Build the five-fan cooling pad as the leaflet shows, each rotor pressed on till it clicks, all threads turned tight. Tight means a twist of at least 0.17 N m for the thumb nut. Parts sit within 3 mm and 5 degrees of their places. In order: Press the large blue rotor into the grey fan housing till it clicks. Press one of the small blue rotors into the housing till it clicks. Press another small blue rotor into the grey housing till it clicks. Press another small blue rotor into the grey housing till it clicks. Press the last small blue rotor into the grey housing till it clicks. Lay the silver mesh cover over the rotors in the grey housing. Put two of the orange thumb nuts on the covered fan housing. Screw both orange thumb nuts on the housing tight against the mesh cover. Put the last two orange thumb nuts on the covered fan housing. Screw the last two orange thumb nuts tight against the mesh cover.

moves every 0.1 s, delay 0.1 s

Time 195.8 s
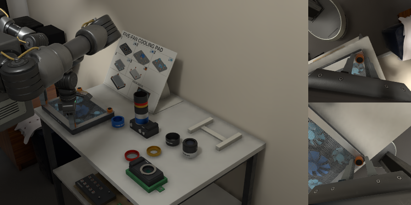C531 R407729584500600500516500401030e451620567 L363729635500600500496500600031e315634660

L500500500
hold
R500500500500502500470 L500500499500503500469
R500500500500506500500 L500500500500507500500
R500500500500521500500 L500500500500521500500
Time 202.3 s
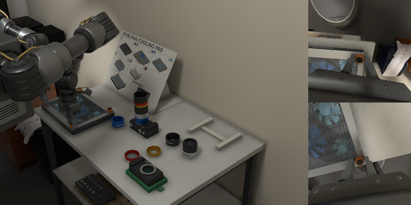C531 R407729584500600500560500420030e449618568 L364729635500600500447500585031e314636660

R500500499501506500500 L500500500500506500500
R500500499500520500500 L500500499500520500500
R500500500500540500500 L499499500500540500500e503493500
R500500500499555500500 L499499500500555500500
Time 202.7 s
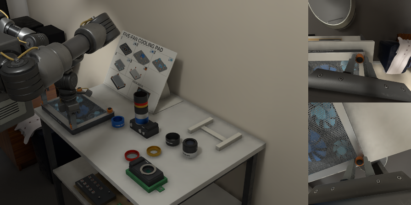C531 R407729584500600500546500411024e450619568 L364729635500600500462500592024e314636660

R500500500499561500500 L499499500500561500500
R501500500500562500500 L499499500500562500500
R500500499500561500500 L499500500500562500500e504492500
R500500499500562500500 L499499500500563500500
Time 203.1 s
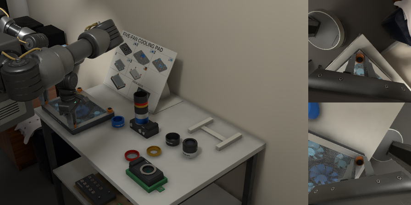C531 R407729584500600500469500405024e453624566 L364729635500600500539500592023e315634660

R500500499500562500500 L499499500500562500500
R500500499500562500500 L499499501500562500500
R500500499500561500500 L499499501500562500500
R500500499500562500500 L500499501500562500500e504491500
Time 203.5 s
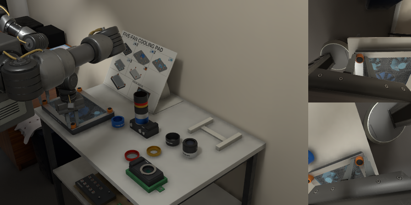C531 R407729584500600500410500457024e455629565 L364729635500600500594500534023e316631660

R500500499500562500500 L500499501501562500500
R500500499500561500500e503508497 L500499501501562500500
R501500499500561500500 L500499500501562500500
R501500499500562500500e500499500 L500499500501562500500
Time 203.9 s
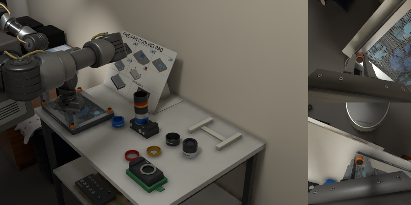C531 R407729584500600500407500536024e457634563 L363729635500600500589500454023e318629660

R500500499500562500500 L500499500500562500500
R500500499500562500500e501501499 L500499500500562500500e506491500
R500500499500562500500e501496500 L500499500500562500500
R500500499500562500500 L500499500500562500500
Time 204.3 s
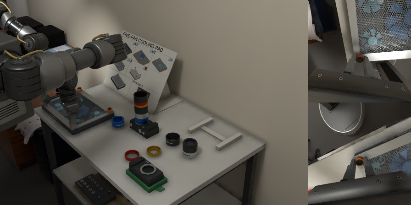C531 R407729584500600500453500588024e457635563 L363729635500600500537500407023e319626660

R500500499500561500500e503501498 L500499500500562500500
R500500499501562500500e501496500 L500499500500563500500
R500500499501562500500 L500499500500563500500e497502501
R500500499500559500500 L500499500500558500500
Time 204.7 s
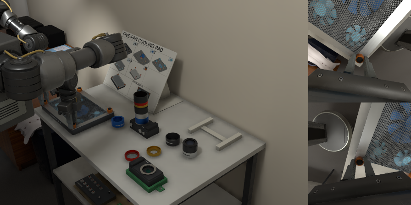C531 R407729584500600500542500591024e457634563 L363729635500600500448500414023e321624660

R500500500500553500500e501502499 L500500500500553500500
R501500500500544500500e498494502 L500499500500544500500
R501500500500533500500 L500499500500534500500
R501500500500522500500 L500499500500522500500
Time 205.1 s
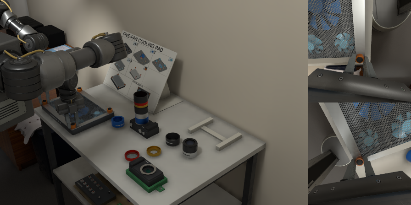C531 R407729584500600500589500546024e457634563 L364729635500600500407500464023e321624660

R501500500500511500500 L500499500500511500500
hold
hold
R501499500500501500514 L500499499500501500515
L500498499
